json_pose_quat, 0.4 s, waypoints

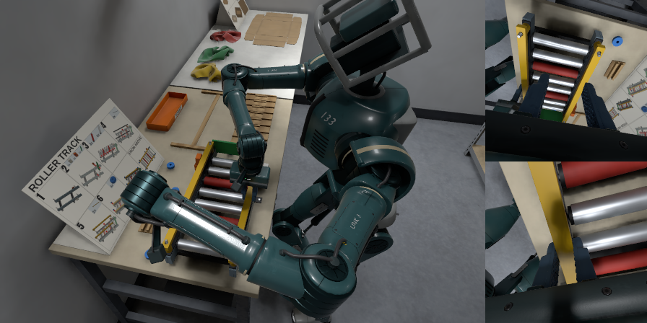R 315 76 96, 1 -1 -100, 98 -22 1, 19. L 477 292 263, -8 -34 -94, 98 -22 0, 45. Base. Camera 338 681 843, 0 -71 -70, -100 1 0
{"right": {"position": [0.315, 0.076, 0.096], "rotation": [0.004, 0.781, 0.625, 0.000], "gripper": 0.019}, "left": {"position": [0.477, 0.292, 0.263], "rotation": [0.109, 0.767, 0.616, -0.139], "gripper": 0.045}, "base": [0.000, 0.000, 0.000]}

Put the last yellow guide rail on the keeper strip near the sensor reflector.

{"right": {"position": [0.315, 0.075, 0.094], "gripper": 0.032}}
